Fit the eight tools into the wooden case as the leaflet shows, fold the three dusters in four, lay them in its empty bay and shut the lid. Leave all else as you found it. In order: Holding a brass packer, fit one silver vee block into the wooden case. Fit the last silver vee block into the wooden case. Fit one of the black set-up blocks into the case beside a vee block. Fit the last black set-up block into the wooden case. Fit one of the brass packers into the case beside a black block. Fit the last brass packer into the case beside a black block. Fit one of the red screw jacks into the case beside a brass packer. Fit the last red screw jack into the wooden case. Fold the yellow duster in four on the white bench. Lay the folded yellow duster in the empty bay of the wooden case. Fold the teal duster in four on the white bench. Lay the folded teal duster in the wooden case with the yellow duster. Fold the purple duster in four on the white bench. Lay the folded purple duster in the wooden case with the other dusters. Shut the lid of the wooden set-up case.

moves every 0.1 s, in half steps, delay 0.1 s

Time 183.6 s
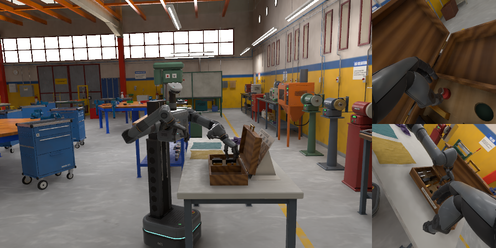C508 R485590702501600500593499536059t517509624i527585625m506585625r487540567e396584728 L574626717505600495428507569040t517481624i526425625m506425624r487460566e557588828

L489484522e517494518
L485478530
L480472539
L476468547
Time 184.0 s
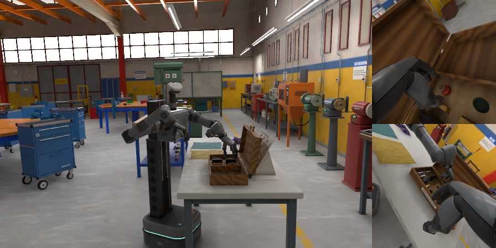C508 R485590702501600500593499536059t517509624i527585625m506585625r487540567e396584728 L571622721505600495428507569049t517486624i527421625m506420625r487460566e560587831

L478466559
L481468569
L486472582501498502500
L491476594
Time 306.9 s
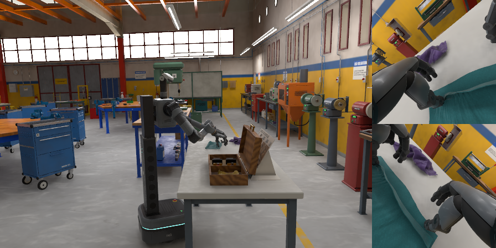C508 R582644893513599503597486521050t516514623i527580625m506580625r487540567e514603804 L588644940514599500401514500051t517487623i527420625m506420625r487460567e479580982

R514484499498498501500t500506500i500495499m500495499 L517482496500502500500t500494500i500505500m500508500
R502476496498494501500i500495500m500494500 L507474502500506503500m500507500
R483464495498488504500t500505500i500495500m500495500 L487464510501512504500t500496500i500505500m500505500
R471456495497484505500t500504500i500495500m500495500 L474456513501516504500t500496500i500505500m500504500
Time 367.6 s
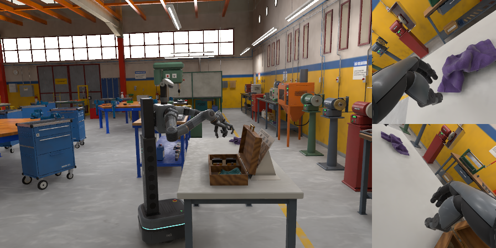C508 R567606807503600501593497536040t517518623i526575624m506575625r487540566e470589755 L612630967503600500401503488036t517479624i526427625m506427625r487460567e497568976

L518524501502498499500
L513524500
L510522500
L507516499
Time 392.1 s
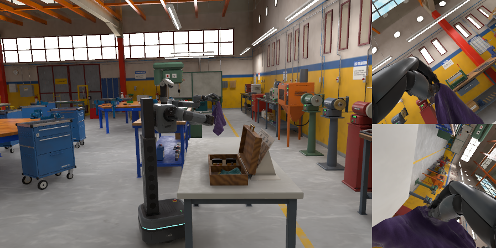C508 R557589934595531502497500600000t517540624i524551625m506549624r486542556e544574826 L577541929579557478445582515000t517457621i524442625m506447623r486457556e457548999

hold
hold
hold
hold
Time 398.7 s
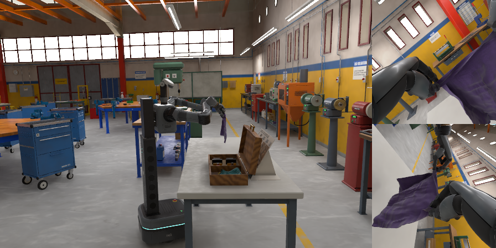C508 R585574890553585502530479593000t516541624i524551625m506553626r486542556e532564783 L592573945552585488417553517000t520456621i525440625m506449623r486457556e466542997

hold
hold
hold
hold
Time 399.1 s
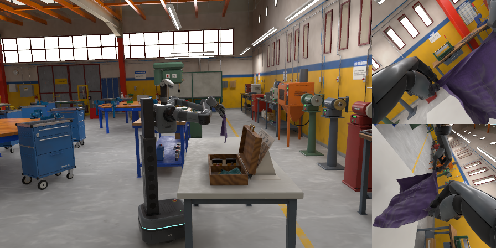C508 R585574890553585502530479593000t516541624i524551625m506553626r486542556e532564783 L592573945552585488417553517000t520456621i525440625m506449623r486457556e466542997

hold
hold
hold
hold
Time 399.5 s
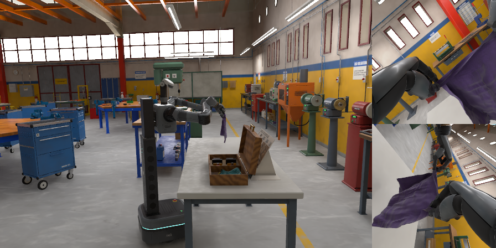C508 R585574890553585502530479593000t516541624i524551625m506553626r486542556e532564783 L592573945552585488417553517000t520456621i525440625m506449623r486457556e466542997

hold
hold
hold
hold
hold
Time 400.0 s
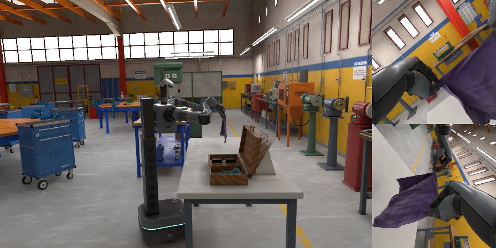C508 R585574890553585502530479593000t516541624i524551625m506553626r486542556e532564783 L592573945552585488417553517000t520456621i525440625m506449623r486457556e466542997

hold
R501506494 L499504511
R502510496498504501500 L499510511501498502500e497494500
R500518497498504504500 L497520510502496503500
R500526497499502506500 L493528508504496505500
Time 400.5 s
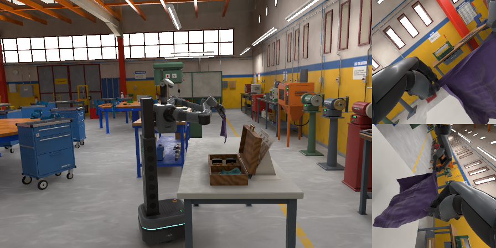C508 R585575890552585502530480593000t516541624i524551625m506553625r486542556e532564783 L591574946551585489417552517000t520456621i525440625m506449623r486457556e466542997

R496538498499500506500 L489540506503496508500
R490542500498500507500 L485544504502496509500
R481544502498502507500 L478548505502496509500
R474544503499502508500 L471548505503496508500
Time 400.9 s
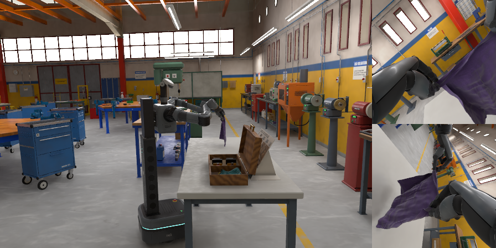C508 R583583891547588501531482593000t516541624i524551625m506552625r486542556e532567783 L589583945547588491414547517000t520456621i525440625m506449622r486457556e466543997

R466546502497500510500 L467548506502498506500
R460546501497500510500 L463546504501498507500
R456544502499500508500 L458546505502496509500
R453544502499500508500 L455546505502496509500
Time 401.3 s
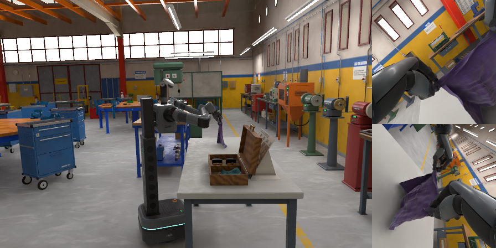C508 R576592892541591501532485594000t515541624i524551625m506552625r486542556e531571783 L581593945542590492411543516000t520456621i525440625m506449622r486457556e463546999

R452544500499500508500 L454546506502498509500
R452544500499500508500 L454544506502498509500
R450544501499500508500 L452544507503498510500
R450544501497500510500 L451544506503498510500e475496504
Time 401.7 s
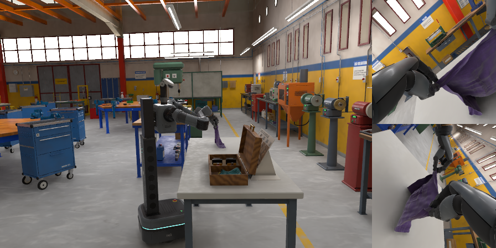C508 R565601892536593501532487594000t515542624i524551625m506552625r486542556e529575781 L571602946536593494408537515000t520456621i525440625m506449622r486457556e457548999

R450544501497498510500 L451544506502496512500e475496504
R450542501499500508500 L451546506502496512500e475500504
R448544503499500508500 L449546507503498510500e471502505
R448540503499500508500 L449540507502498509500e474498503
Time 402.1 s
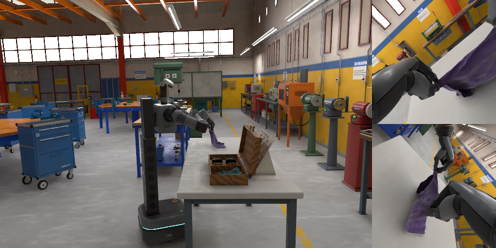C508 R555610893529596501532490594000t515542624i524551625m506552625r486542556e527580781 L561612947529596496405529513000t520456621i525440625m506449623r486457556e452548999

R448538503499500508500 L448538506500496510500e476498502
R444538504499498508500e468582515 L448536506502496512500e474500503
R444536504499498508500e422668547 L449536507503498510500e473502501
R447532501499500508500e381692572 L450534504502498509500e473498501
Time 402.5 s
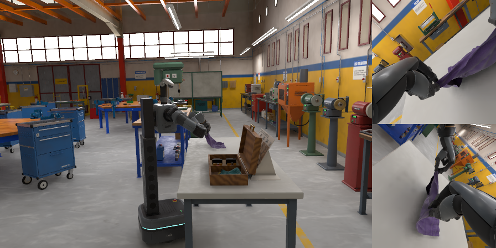C508 R543619894523597501531492595000t515542624i524551625m506552625r486542556e523589782 L550620948522597497403522512000t520456621i525441625m506449623r486457556e447548999

R449532500498502507500e367658580 L448532506502498509500
R449532500499502506500e372610574 L448530506502498509500
R450530501499502506500e385574561 L451532506502498509500
R453528502498500507500e401548549 L454530506502498509500
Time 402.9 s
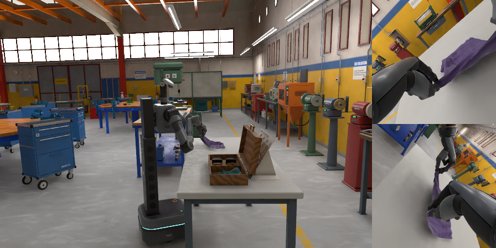C508 R532626894517599501532494595000t515542624i524551625m506552625r486542556e497623797 L539627948516599498402516511000t520456621i525441625m506449623r486457556e441548999

R458524502e424528533 L460526504501498507500
R466520502498500504500e444516519 L467520506501498507500
R476514502e465508510 L475514504
R486508501e480502503 L485510504
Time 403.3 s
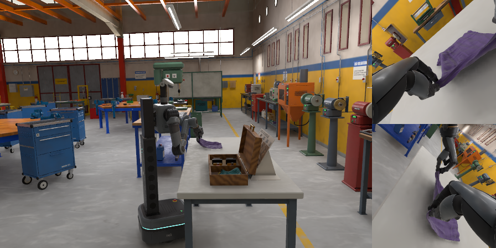C508 R523630895513599499532496595000t515542624i524551625m506552625r486542556e479630805 L531632949511599498401511510000t520456621i525441625m506449623r486457556e437547999

R494504499 L492506503501498502500
hold
hold
hold
R500498500 B496500500
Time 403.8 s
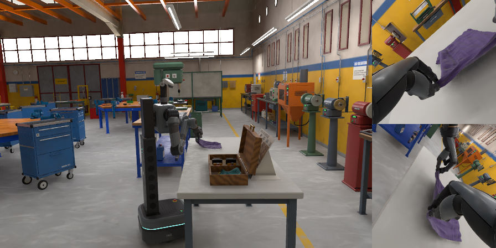C508 R522631895513599499531496595000t515542624i524551625m506552625r486542556e476631805 L529633949510599499401510509000t520456621i525441625m506449623r486457556e436547999

B483500500
R497498500500502500500 B467500501
L493494501 B456500501
B455500501
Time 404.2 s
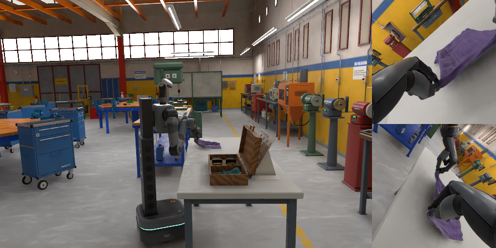C508 R514632893512599499532497595000t515542624i524551625m506552625r486542556e465631802 L521634946509600498401510509000t520456621i525441625m506449623r486457556e425547998

B462500500
B478500500
hold
hold
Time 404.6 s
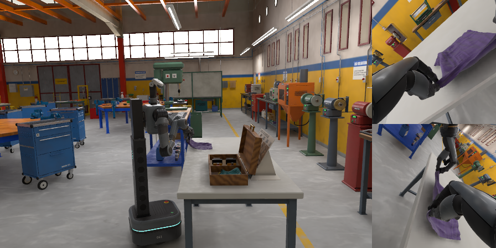C508 R499631888513599499532496595000t515542624i524551625m506552625r486542556e454631799 L506632942511599499401511509000t520456621i525441625m506449623r486457556e414547995

hold
hold
hold
hold
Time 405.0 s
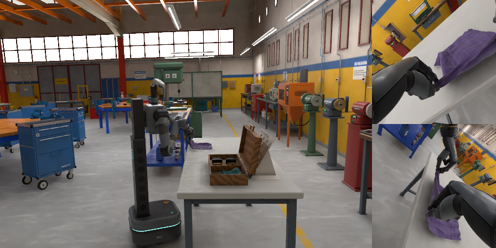C508 R501631889512599499532497595000t515542624i524551625m506552625r486542556e455631799 L508633943510599499401510509000t520456621i525441625m506449623r486457556e415547995

hold
hold
hold
hold
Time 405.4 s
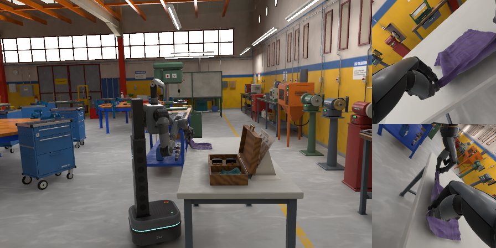C508 R501631889513599499532497595000t515542624i524551625m506552625r486542556e455631799 L508633943510599499401510509000t520456621i525441625m506449623r486457556e415547995

R499502498 L499502498500500500500
R500504500500500500500 L498506501
R498508501 L497510502501500502500
R496512501501500502500 L495514504502500503500
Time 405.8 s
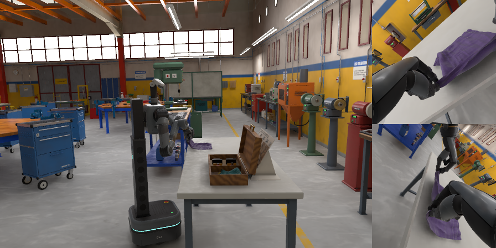C508 R500632889512599499532497595000t515542624i524551625m506552625r486542556e454631799 L508634942510600498401510509000t520456621i525441625m506449623r486457556e415548995

R494516499500500503500 L494518502501500504500
R494518499 L494522502501500504500
R493520501500500503500 L492526503501500504500
R493520501 L492526503501500504500
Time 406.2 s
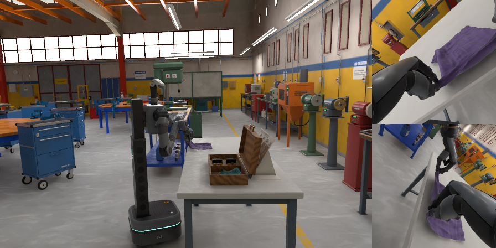C508 R499635889511599499532497595000t515542624i524551625m506552625r486542556e453631798 L506637942507600499401507510000t520456621i525441625m506449623r486457556e416549996

R493518501 L492522503
R494514499501500502500 L494516502502500503500
R497510500 L497512502
R499506498 L497508502
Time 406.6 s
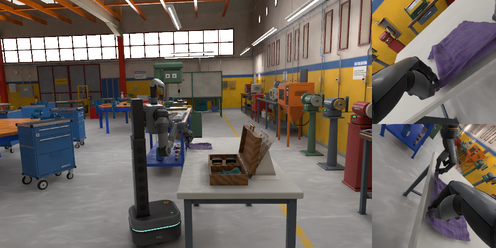C508 R498639889509600499531498595000t515542624i524551625m506552625r486542556e450630796 L505642943504600499401504510000t520456621i525441625m506449623r486457556e418551996

R500504500
L500500503
hold
hold
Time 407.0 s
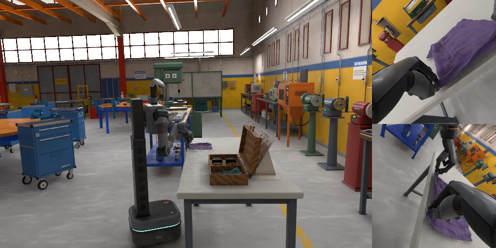C508 R497640889509600499531498595000t515542624i524551625m506552625r486542556e450630796 L504643943504600500401504510000t520456621i525441625m506449623r486457556e418552996

L501500502500500500500t500482492
Lt499492496i499509497m500500499r500501502
Lt497511501i501495499m500486501r500501505
Lt497525502i501485499m500479502r500503507
Lt497527502i502483499m500477502r500502507
Li501487500m500486501r500501506
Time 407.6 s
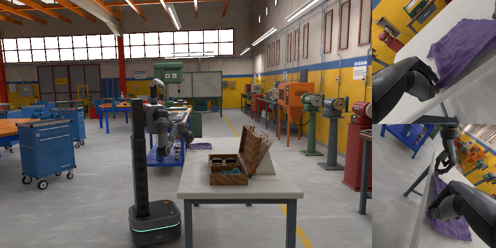C508 R497640889509600499532498595000t515541624i524551625m506551625r486542556e450630796 L504643943503600500401503510011t518464622i525436624m506437623r487459561e418552996

Lt499508500i500496500m500495500
Lt500502500
hold
Lt500499500
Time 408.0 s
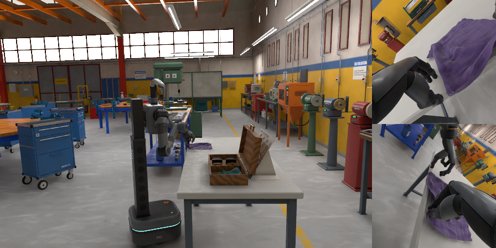C508 R497640889509600499532498595000t515541624i524551625m506551625r486542556e450630795 L504643943504600500401504510042t517483623i526425624m506424624r487460567e418552996

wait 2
L501494502
L501490502
L502482503
L505476503
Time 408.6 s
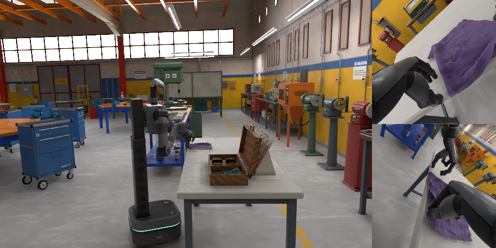C508 R497640889509600499532498595000t515541624i524551625m506551625r486542556e450630795 L505641943504600500401504510041t517482623i526425624m506424624r487460567e417550996

L508470507
L508466507
L507468505
L507472505
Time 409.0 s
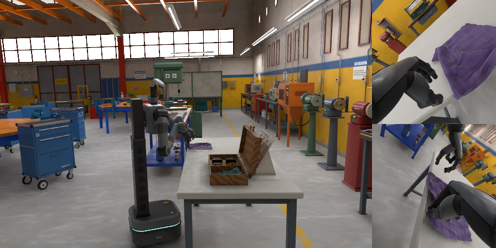C508 R497640889509600499532498595000t515541624i524551625m506551625r486542556e450630795 L506635944504600500401504510041t517482623i526425624m506424624r487460567e415547995

L504480505
L502488503
L503494500
hold
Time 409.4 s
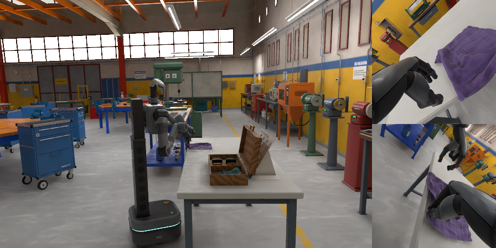C508 R497640889509600499532498595000t515541624i524551625m506551625r486542556e450630795 L507632945504600500401504510041t517482623i526425624m506424624r487460567e414545995

hold
hold
R499500498498500501500t505524490i499487495m500490494r500500501
Rt503507496i500501499m500503498r500499504
Rt502486499i502517500m500517499r500499505
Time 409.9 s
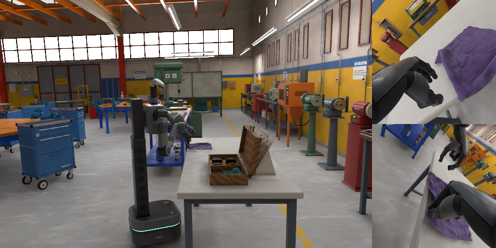C508 R497640889509600499532498595000t515541624i524551625m506551625r486542557e450630795 L507631945504600500401504510041t517482623i526425624m506424624r487460567e414545995

Rt502479500i502520500m500519500r500497507
Rt502477500i502521499m500520501r500498507
Rt500487501i501512499m500510501r500499505
Rt500496500m500504500
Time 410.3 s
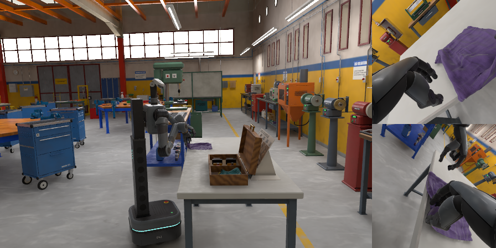C508 R497640889509600499532499595034t517521624i526571625m506572625r487539565e450630795 L507631945504600500401504510041t517482623i526425624m506424624r487460567e414545995

Rr500501501
Rt500501500i500499500
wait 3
R504492499 L503498500
R510484497 L506498498500498500500t500494500i500503500m500503500r500500499
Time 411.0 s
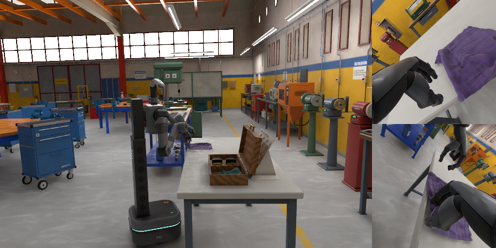C508 R497640889509600499532499595036t517520624i526573625m506573625r487540567e451630796 L507631945504600500401504510041t517482623i526425624m506424624r487460567e414545995

R518474493503502500500 L513498494t500498500i500502500m500502500r500499500
R525468490504504502500 L522498493500498500500t500496500m500502500
R541466488504508502500e517504522 L529498492500498500500t501487498i499506499m500507498r500500498
R557468485502512503500 L535498490500498500500t500498500i500501500m500502500r500501500
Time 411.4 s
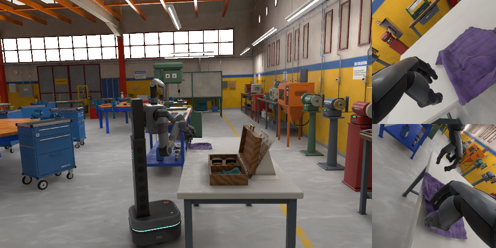C508 R501635888508600500533497594036t517520624i526573625m506573625r487540567e453630797 L510631944504600500400504509036t517479623i526427624m506426624r487459567e417546995

R569474484502518503500 L543500489500498500500t501490498i500506499m500506499r500500498
R575482481501522502500 L547502488500498500500t499507501i500498501m500497501r500500501e550512499
R575490481501526502500 L545502489e550506496
R570496485502528503500 L543502489500498500500
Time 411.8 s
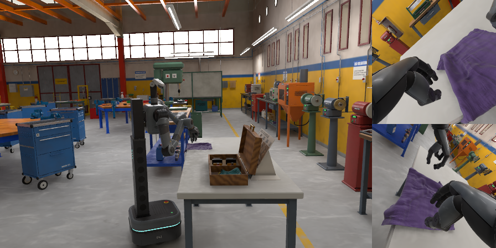C508 R515629884506600501545496589036t517520624i526573625m506573625r487540567e459631802 L519631942503600500400503507023t517471622i526431624m506431624r487460565e426549995

R562500489501530502500 L538504490
R554504490501532502500 L537504491
R545506492503532500500 L534504491502498499500
R538508493503532500500 L529504492
